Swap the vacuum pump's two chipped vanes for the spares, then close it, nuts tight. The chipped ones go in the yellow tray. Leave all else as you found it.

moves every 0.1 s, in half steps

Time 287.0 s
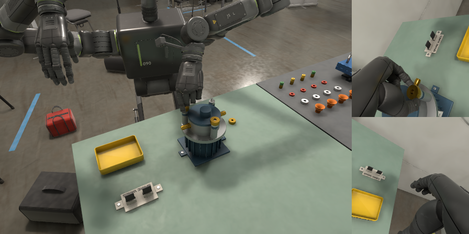C541 R428572388500600500517500401096t515488623i521606624m504606625r487607622l472604602e360565433 L505609390500600500522500597014t514473624i515434625m507455563r490458556l478458551e579550452

L500498502500550500500t500501500i500499500e532538501
L500498502500576500500t500501500i500499500
L502498500500592500500t500502500i500498500e540568494
L504498500500596502500
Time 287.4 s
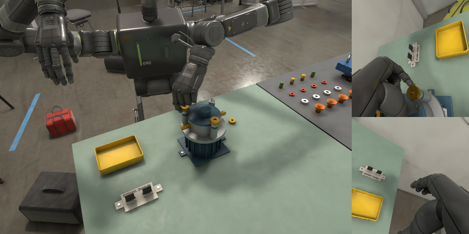C541 R428572388500600500517500401096t515488623i521606624m504606625r487607622l472604602e360565433 L504609390501600500567499575017t514475624i515432625m507455563r490458557l478458551e585558452

L502498502500598502500
L502498502500602500500t500502500m500501503r500501501l500501501e494570460
L500498502500590500500i500499500m500502506r500500502l501503503e482548457
L500500502500554502500t501502500i500498500m500502507r500501506l501502505
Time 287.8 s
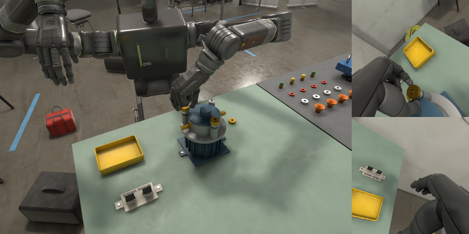C541 R428572388500600500517500401096t515488623i521606624m504606625r487607622l472604602e360565433 L505609390500600500598500521019t514477624i515430625m507457567r490459559l479460553e585571445

Lt501501500m500500506
Lm500500502r500500504l500500502
Lm500500502r500500502l500500503
Lt500498500m500500503r500500503l500500504
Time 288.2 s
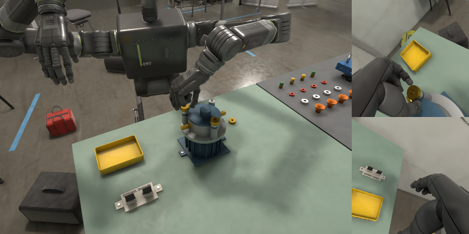C541 R428572389500600500517500401096t515488623i521606624m504606625r487607622l472604602e360565433 L504609390500600500598500518020t515478624i515429625m507457571r490459564l478461557e585571444

L502498500500498500500t500492500i500506500
L500498502500494500500t500489500i500511500e502488506
L500498502500492500500t500495500i501510500e500480508
L500498502500488500500t500497499i500500499e500474512
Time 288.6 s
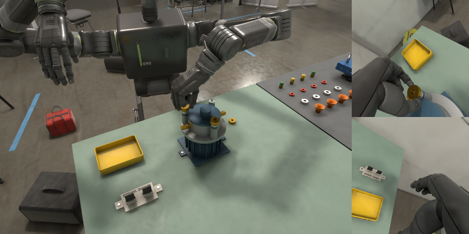C541 R428572388500600500517500401096t515488623i521606624m504606625r487607622l472604602e360565433 L505609390500600500598500522013t515474625i515434626m507457574r490460566l478461560e585569445

L500498502500464498500t501492497i501504498m500500498r500500498l501500498
L502498502500434498500t501488496i501507497m500500497r500500497e511460532
L500496504498414500500t502489497m500500497r500500497l501500497
L500496504498408502500t502488497i501509498m500500497r500500497e495436538
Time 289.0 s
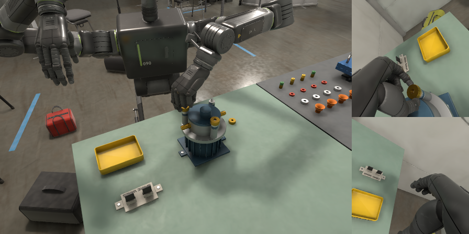C541 R428572388500600500517500401096t515488623i521606624m504606625r487607622l472604602e360565433 L505609390500600500579500562012t514472624i515434625m507457571r490460563l479461557e586561451

L500496504498408500500m500500497r500500497l501500498
L498496502500406500500t503489498m500500497r500500497l500500498e457424516
L498496502500406500500m500500497r500500497l500500498e460458492
L498496500500430500500e477498475
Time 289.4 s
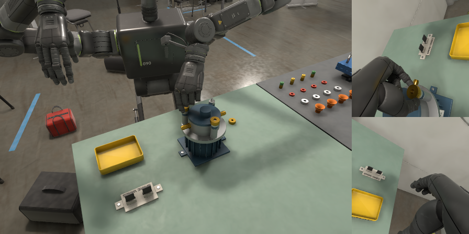C541 R428572388500600500517500401096t515488623i521606624m504606625r487607622l472604602e360565433 L505609390500600500528500596012t513472624i515434625m507457567r490460560l479461554e580548454

L500496500498464500500t504489497m500500497r500499497l500499498
hold
hold
Lt503488497m500499498r500499499l500499498
L498498502500502500500t502492498i501506498m500499499l500499499
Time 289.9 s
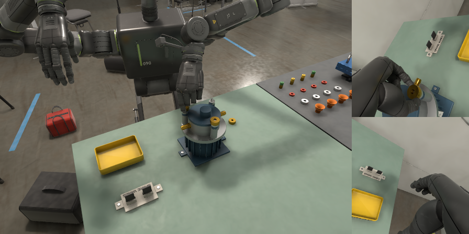C541 R428572388500600500517500401096t515488623i521606624m504606625r487607622l472604602e360565433 L505609390500600500520500598012t514473624i515434625m507456564r490459557l478459552e579550452

L498496502500510500500t500498500i500501500m500500501r500501500l500500501
L498496502500524500500t500501500i500499500r500501501
L500498502502554500500t500501500i500499500e532540501
L502500502502580500500t500501500i500498500
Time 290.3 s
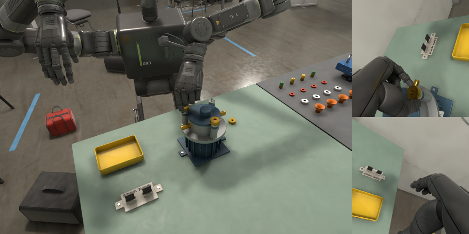C541 R428572388500600500517500401096t515488623i521606624m504606625r487607622l472604602e360565433 L504609390500600500536500593015t514475625i515433625m507456565r490459558l478459553e582553452

L504498500500594500500t500502500i500498500e538570491
L502498500498596502500t500503500i500498500
L502498502500598500500e509574466
L502498502500600500500i500499500m500501504r500500502l500500502
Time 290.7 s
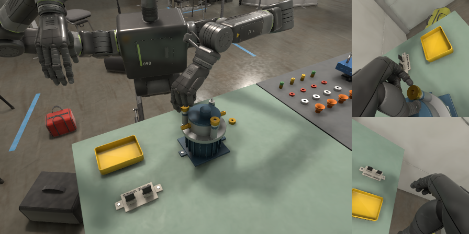C541 R428572388500600500517500401096t515488623i521606624m504606625r487607622l472604602e360565433 L505609390500600500585500553019t514477625i515430625m507456565r490459558l478459553e587566449

L500498502500584502500t501500500i500499500m500500506r500500506l500500503e481540461
L500500502500548502500t501500500i500499500m499500506l501501505
L500498502m499500505r500500504
Lm500500502r500500502l501501503
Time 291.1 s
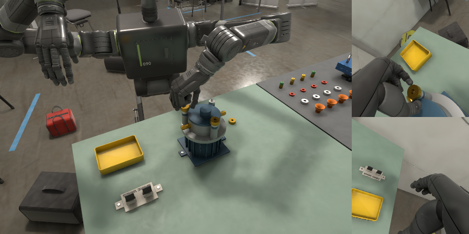C541 R428572388500600500517500401096t515488623i521606624m504606625r487607622l472604602e360565433 L505609390500600500598500517020t515478625i515429625m506457572r490460564l479460558e584571444

Lm500500502r500500502
Lt500497500i500502500m500499502
L500498502500496500500t500491500i500507500
L500498502500494500500t500489500i500511500e502486506
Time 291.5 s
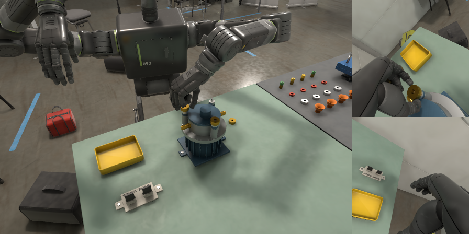C541 R428572388500600500517500401096t515488623i521606624m504606625r487607622l472604602e360565433 L504609390500600500598500518016t515475625i515431625m506456574r490460566l479461559e584571444

L500498504498490500500t500497499i500501499e502480510
L500498504498484500500t501494498i501503499m500500498r500500498l500500499
L500498502500458500500t501489496i501507497m500500497r500500497l500500497
L502498502500430500500t502489497i501508498m500500497
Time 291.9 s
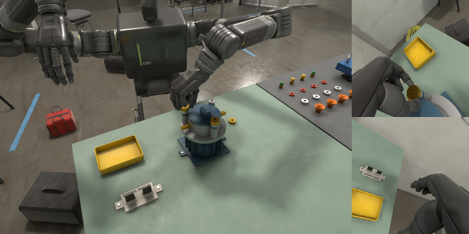C541 R428572388500600500517500401096t515488623i521606624m504606625r487607622l472604602e360565433 L505609390500600500595500532013t514473624i516434625m506456573r490460564l479461558e585567447

L500496502500412500500t502488497i501509498m500500497r500500497l501500497e502438540
L500496504498408500500m500500497r500500497
L498496502500408500500i501510498m500500497l501499498e471424527
L500496502500406500500t503489498m500500497r500500497l500500498e455424516
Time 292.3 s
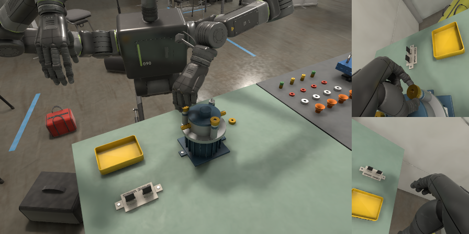C541 R428572388500600500517500401096t515488623i521606624m504606625r487607622l472604602e360565433 L505609390500600500560500580012t514472624i516434625m506456569r491460561l479460555e584553454

L498498502500408500500m500500497l500500498e464468487
L500496502498436500500m500500497r499499497l500500498e479502475
L500498502498470500500
L500498502500492500500t504488497m500500497l500499499
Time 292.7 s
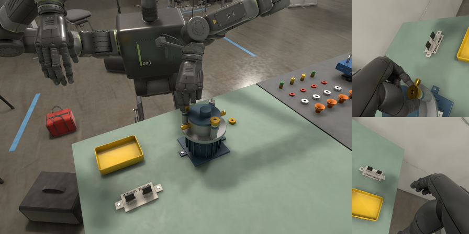C541 R428572388500600500517500401096t515488623i521606624m504606625r487607622l472604602e360565433 L505609390500600500521500598012t513473624i515434625m506456566r490459558l479460553e579550452

hold
Lm500499498r500499499l500499499
L500498502500504500500t502494499i500505499m500499500
L500496502500512500500t500499500i500501500m500500501r500501500l500501500
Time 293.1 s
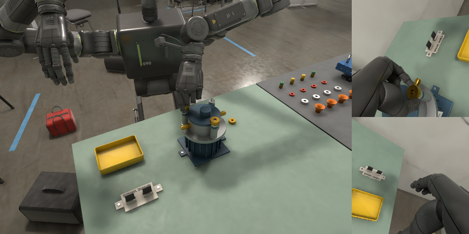C541 R428572388500600500517500401096t515488623i521606624m504606625r487607622l472604602e360565433 L505609390500600500520500598013t514473624i515434625m506455563r490458557l478459551e579550452

L500498502500530500500t500501500i500499500r500501501l500501501
L500498502500560500500t500501500i500499500e534544501
L502498502500584500500t500502500i500498500
L504498500500592500500t500502500i500498500
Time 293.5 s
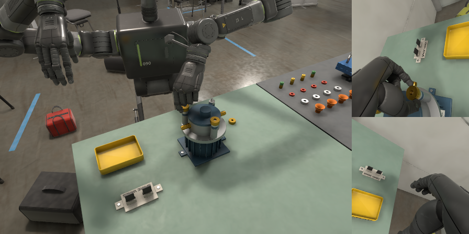C541 R428572388500600500517500401096t515488623i521606624m504606625r487607622l472604602e360565433 L504609390500600500553500585016t514475625i515432625m507456564r490459557l478460552e584557452

L504498500500596500500t500503500i500497500e521572477
L502498502500600500500m500501504r500500502l501500502
L502498502500602502500t501502500m500500506r500500504l501501504
L500498502500578502500m500500506r500501504l500501503
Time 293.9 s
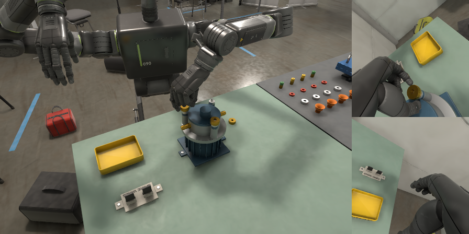C541 R428572388500600500517500401096t515488623i521606624m504606625r487607622l472604602e360565433 L505609390501600500594499535020t514478625i515429625m507456568r490460560l479460554e586569446

L500498502500540502500t501500500m500500506r500502503
L500498502m500501504r500501503l500500502
Lm500500502
Lm500500501
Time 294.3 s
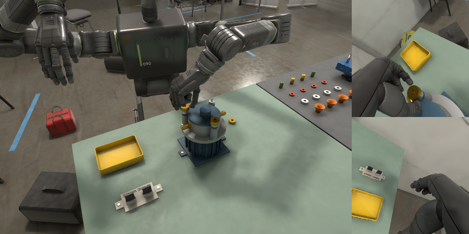C541 R428572388500600500517500401096t515488623i521606624m504606625r487607622l472604602e360565433 L504609390500600500598500518020t515478625i515429626m507457573r490461564l478461557e584572444

Lt500495500i500504500r500499502l501500502
L500498502500496500500t500490500i500510500r500499502l501500502e498484504
L500498502500492500500t500497499i500503499e502478508
L500496502498490500500t501493498i501505498m500500499r500499499l500500499e502484508
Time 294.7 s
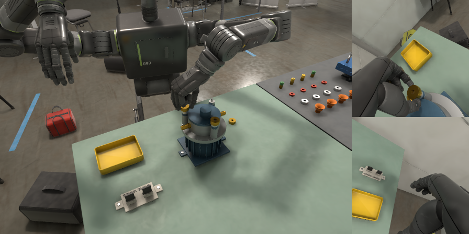C541 R428572388500600500517500401096t515488623i521606624m504606625r487607622l472604602e360564433 L504609390500600500598500520014t515474625i515434626m507457574r490460566l479461559e584569445

L502498502500478500500t501489497i501509497m500500497r500500497l500500497
L502498502500448500500t501488497i501509498
L500496502500420500500i501509498m500500497r500500497l501499497
L500496504498408500500m500500497r500500497e496430540
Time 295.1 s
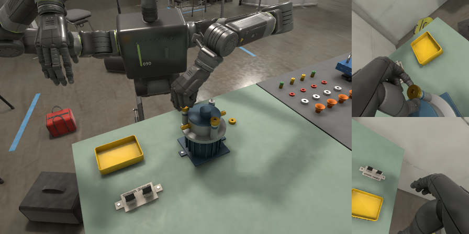C541 R428572388500600500517500401096t515488623i521606624m504606625r487607622l472604602e360565433 L505609390500600500587500550012t514473624i515434625m507457570r490460563l479461556e586563450

L500496502498406500500m500500497r500500497l501499498
L500496502500406500500t503489498m500500497r500500497l500500498
L500498502500406500500e456436506
L500498502500418500500m500500497r500499497l500500498e471486481
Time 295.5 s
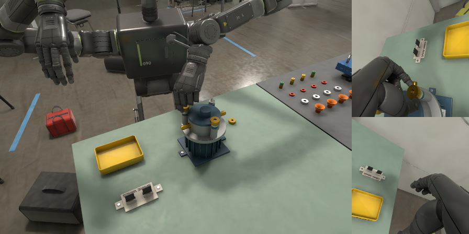C541 R428572388500600500517500401096t515488623i521606624m504606625r487607622l472604602e360565433 L505609390500600500541500591012t514473624i515434625m507457567r490460559l479460553e581549455

L500496502500450500500
L500498500500480500500e497512484
L500496502t503489497m500499498r499499499l500499499
hold
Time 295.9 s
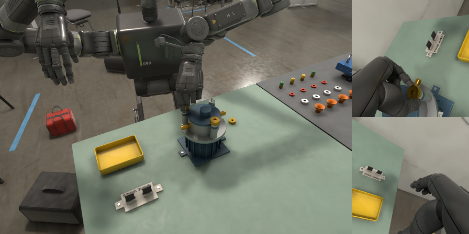C541 R428572388500600500517500401096t515488623i521606624m504606625r487607622l472604602e360565433 L505609390500600500519500598013t514473624i515435625m507456564r490459557l479459552e579550452

Lt502490497i501507498
L500498502500506500500t501496499i500503499m500500501
L500498502500516500500t500501500i500499500m500501501r501501500l500501501
L500498502500542500500t500501500
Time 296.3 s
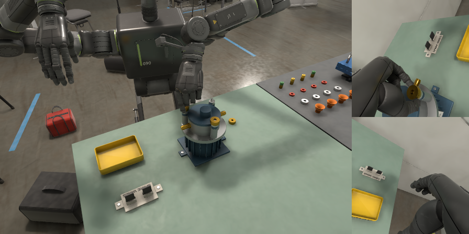C541 R428572388500600500517500401096t515488623i521606624m504606625r487607622l472604602e360565433 L505609390500600500522500598014t514474624i515434625m507456564r490458557l478459551e580551452

L500498502500570500500t500502500i500499500e538550501
L502498502500590500500t500502500i500498500
L504498502500596502500t500503500i500497500
L502498500500598502500t500503500i500498500m500500502r500500502l501500501e517572475
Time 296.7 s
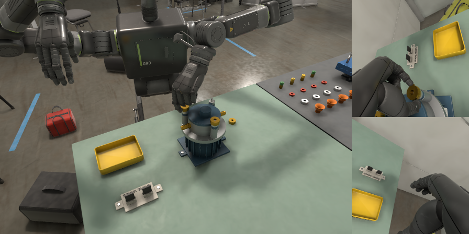C541 R428572388500600500517500401096t515488623i521606624m504606625r487607622l472604602e360565433 L504609390501600500570500571018t514477624i515431625m507457564r491459557l478460552e586561451

L502498502500600500500t501502500i500498500m500500506l500500503
L500498502500596500500t501500500r499500505l500501503
L500496502500564502500m499500506
Lm499500504l501502503
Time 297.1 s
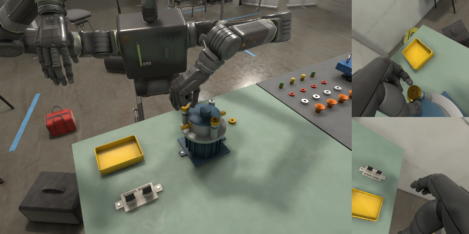C541 R428572388500600500517500401096t515488623i521606624m504606625r487607622l472604602e360565433 L504609390500600500598500520020t515478624i515429625m507457571r490460561l478461555e585571444

Lr500500502
Lm500500502r500500502l501500502
Li500499500r500500503l500499503
Lt500494500i500505500m500499501l500499502e500494502
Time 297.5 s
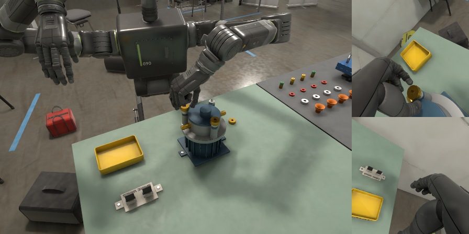C541 R428572388500600500517500401096t515488623i521606624m504606625r487607622l472604602e360565433 L505609390500600500598500518020t515478624i515428625m506457574r490460564l479461558e585572444

L500500502500496498500t500488500i500511500r500500502
L500500502500492500500i500511500e500484506
L500498502500488500500t500498499i500500499
L500498502500466500500t501494497i501503498m500500498r500500498l500500498
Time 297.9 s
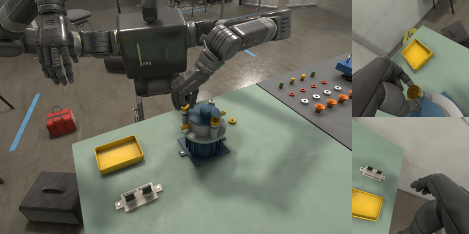C541 R428572388500600500517500401096t515488623i521606624m504606625r487607622l472604602e360564433 L505609390500600500597500523014t514474625i515433626m506456574r490460566l479461560e585569445

L500500502500434500500t502489496i502508497m500500497r500500497l501500497
L500496502498412500500m500500497r500500497e504436542
L500496504498406500500t503489498i501508498m500500497r500500497l501499497
L498496504498406500500m500500497r500500497e475424529
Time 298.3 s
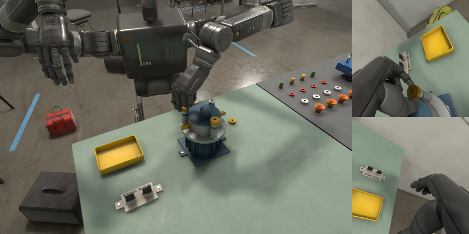C541 R428572388500600500517500401096t515488623i521606624m504606625r487607622l472604602e360565433 L505609390500600500574499567012t514472624i516434625m506456570r490460563l479461556e585558452

L498496502500406500500m500500497r500500497l500500498
L498498502500408500500m500500497r500500497l500500498e460458492
L498496502498430500500e475494477
L498496502498464500500m500500497r500499497l500499498
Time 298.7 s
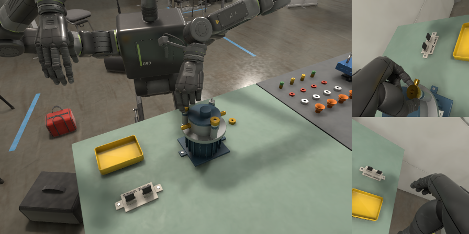C541 R428572388500600500517500401096t515488623i521606624m504606625r487607622l472604602e360565433 L505609390500600500524500597012t513472624i516434625m506456567r490460559l479460553e579549453

hold
Lt505489497m500500497l500499498
hold
L498496502500502500500t503493499i501505499m500499499r500499499
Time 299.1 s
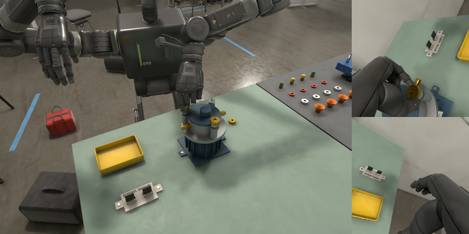C541 R428572388500600500517500401096t515488623i521606624m504606625r487607622l472604602e360565433 L505609390500600500519500598012t514472624i516434625m506456563r490459557l478459551e579550452

L498496502500510500500t500498500i500501500m500500501r500499500l500500501
L498496502500526500500t499501500i500499500r500500501
L500498502500554500500t500501500i500499500e532542501
L502498502500580500500t500502500i500498500
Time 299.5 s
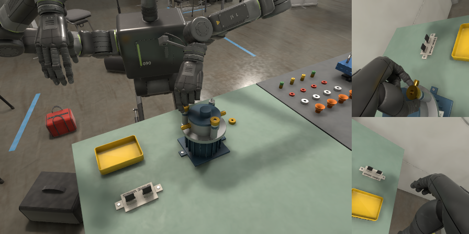C541 R428572388500600500517500401096t515488623i521606624m504606625r487607622l472604602e360565433 L504609390500600500531500595015t513474624i516433625m506456564r490458557l478459552e582553452

L504498500500592500500t500502500i500498500
L502498500500596500500e523570479
L500498502500598500500t500502500m500500503r500501502l500500501
L502500502500602500500t501502500m500500506r500501504
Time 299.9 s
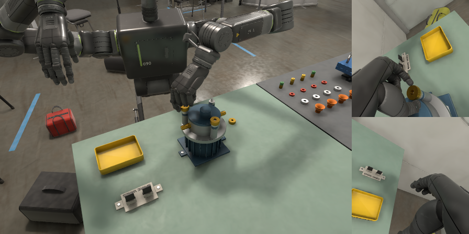C541 R428572388500600500517500401096t515488623i521606624m504606625r487607622l472604602e360565433 L504609390501600500580500560018t513476624i516430625m506456564r490459558l478459552e587566449

L500498502500582502500i499499500m500500506l501502503e481528465
L500498502500546502500m500500506l501501503
L500496502m500501503r500500502
Li500499500m500500502r500500502l500500502
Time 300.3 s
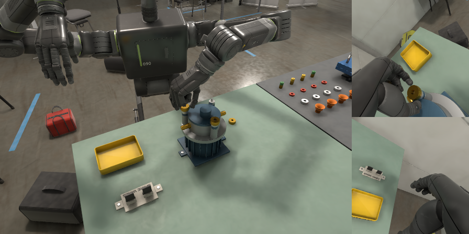C541 R428572388500600500517500401096t515488623i521606624m504606625r487607622l472604602e360565433 L504609390500600500598500517020t514478624i515429625m506457572r490460562l479460556e584570444

Lm500500502r500500502
Lt501497500i500502500r500500503l500501503
L502500500500496500500t501491500i500508500
L502498502500494500500t500489500i500511500e500486508
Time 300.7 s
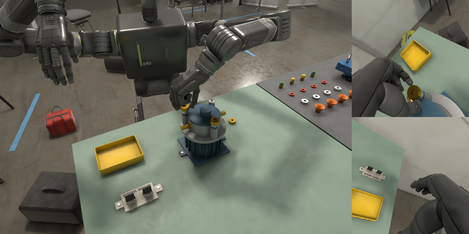C541 R428572388500600500517500401096t515488623i521606624m504606625r487607622l472604602e360565433 L504609390500600500598500518016t515475625i515431625m506457574r490460565l478461559e584570444

L502498502500490500500t500499500i501500500e500478510
L500498502500482500500t500496498i501502499m500500499r500500499l501500499e501474514
L500500502500454500500t501492497i501507497m500500497r500500497l501500497
L500496502500424500500t502490497i501508497
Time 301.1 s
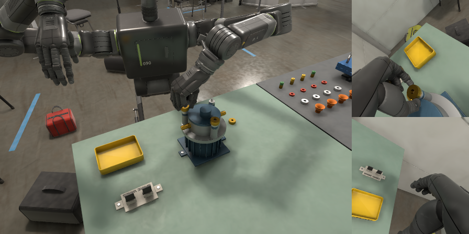C541 R428572388500600500517500401096t515488623i521606624m504606625r487607622l472604602e360565433 L505609390500600500594500533013t514473624i516434625m506457573r490460564l479461558e585564448

L500496504498410500500t502488497i501509498m500500497r500500497l501500497e500434544
L500496504498410500500m500500497r500500497
L498496504500410500500m500500497l500499498e467426525
L498496502500408500500t503489498m500500497r499500497l500500498e458438508
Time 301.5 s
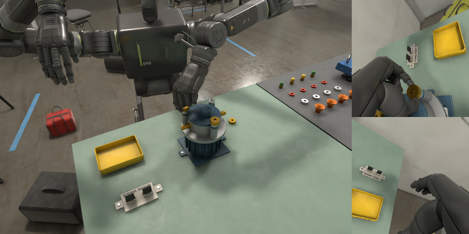C541 R428572388500600500517500401096t515488623i521606624m504606625r487607622l472604602e360565433 L505609390500600500558500581012t514472624i516434625m507457569r491460561l479461555e582550455

L498496502500412500500m500500497l500500498e473492477
L498496502498440500500t504489498m500500497r500499497l500499498e489520470
L500496500498472500500
Lt505489497m500499497l500499499
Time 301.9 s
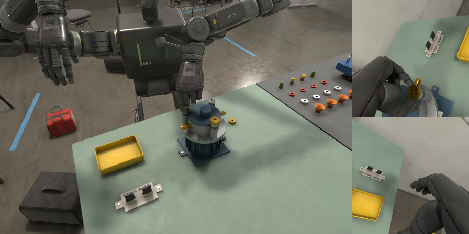C541 R428572388500600500517500401096t515488623i521606624m504606625r487607622l472604602e360565433 L505609390500600500520500598012t514473624i516434625m507457565r490459558l479460552e579550452

Lr500499499l500499499
hold
L498496502502504500500t501494499i500504499
L498496502500510500500t499500500i500501500m500501501r500501500l500501501
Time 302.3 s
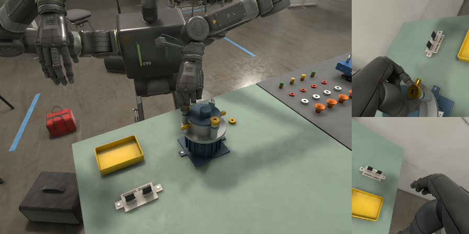C541 R428572388500600500517500401096t515488623i521606624m504606625r487607622l472604602e360565433 L505609390500600500521500598013t514473624i515434625m507456563r490458557l478459551e579550452

L498496502500532500500t500501500i500499500
L500498502500564500500t500501500i500498500e536546501
L502498502502586500500t501502500
L504500500500594500500t500502500i500498500e535572487
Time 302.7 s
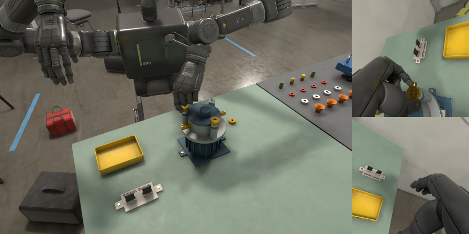C541 R428572388500600500517500401096t515488623i521606624m504606625r487607622l472604602e360565433 L504609390500600500547500588016t514475625i515432625m507457564r491459557l478460552e585557452

L502498500500596500500t500502500
L502500502500600500500t500502500i500498500m500500504r500500503l501500502
L502498502500600502500t501501500m500500506l500499504
L500498502500572502500i500499500m500500506r499499505l500501504e483526469
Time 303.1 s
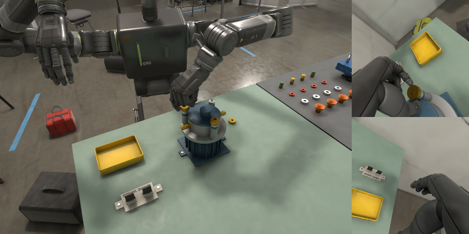C541 R428572388500600500517500401096t515488623i521606624m504606625r487607622l472604602e360565433 L505609390500600500594500533019t514477624i515430625m507457568r491459559l479460554e586569446

L500498502500536502500i500499500m500500506r500500505l500501502
Lr500501504l500500502
Lr500501503l501500502
hold
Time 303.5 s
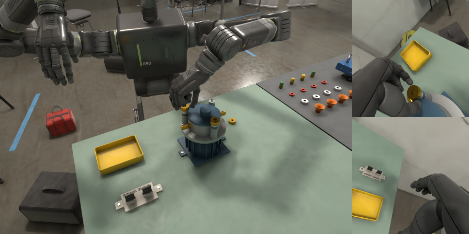C541 R428572388500600500517500401096t515488623i521606624m504606625r487607622l472604602e360565433 L504609390500600500598500518020t515478624i515429625m507457573r490460565l478460557e584570444

Lt500495500i500504500r500500501l501501502
L500498500500496500500t500489500i500509500
Re500500500 L500498502500494498500t500492500i500509500l500500501e498482506
L500498502498490500500t500497499i500502499e500478510
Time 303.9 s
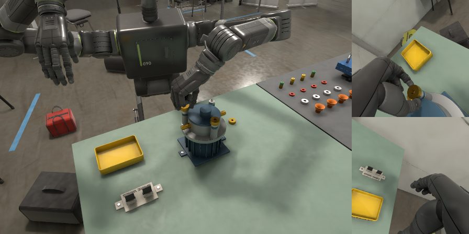C541 R428572388500600500517500401096t515488623i521606624m504606625r487607622l472604602e360565433 L505609390500600500598500520013t515474625i515434626m507457574r490460566l479461559e584569445

L500498502500476500500t500492497i501505498m500500498r500500498l500500498
L500498502500444500500t501489496i501508497m500500497r500500497
L502496502500418500500m500500497r500500497l501500497
L500496504498406500500t502489498m500500497r500500497e496428544
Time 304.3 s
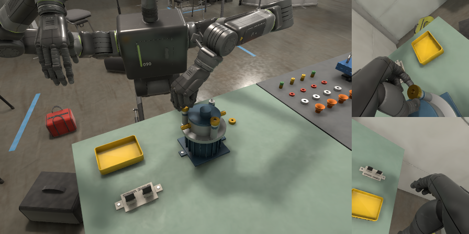C541 R428572388500600500517500401096t515488623i521606624m504606625r487607622l472604602e360565433 L505609390500600500586500551012t514473624i515434625m507457571r490460563l479461557e585561451

L500496504498410500500t502493499i501504499m500500497r500500497l501499498
L498496502500410500500t502495500i501503500m500500497r500500497l500500498
L498498502500406500500t503493499i501505499m500500497r500499498l500500498e460450500
L498496502500418500500t503492498i500507498r500499498l500499498e479506471
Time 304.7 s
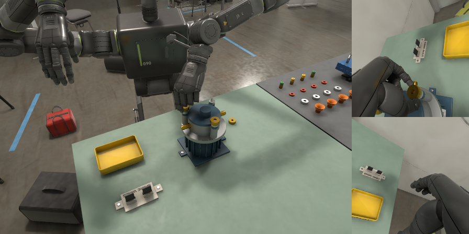C541 R428572388500600500517500401096t515488623i521606624m504606625r487607622l472604602e360565433 L505609390500600500541500591013t514473625i516434625m507457567r491460560l479461554e580547455

L500498500498448500500t503490498i500508498m500499498
Lt503489497i501509498m500499498r499499498l500499498
L500496502t503487497i501509498m500499498
Lm500499498r500499498
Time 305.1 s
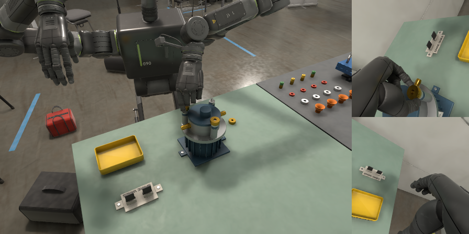C541 R428572388500600500517500401096t515488623i521606624m504606625r487607622l472604602e360565433 L505609390500600499519501598013t515473624i515435625m507456564r490459558l479459552e579549452

Lt502489497i501508498r500499499l500499499
L500498500500506500500t501496499i501503499m500501500
L500496502500516500500t500501500i501500500m500501501r500501501l500500501e514518499
L500498502502542500500t500501500i500499500r500501501l500501501
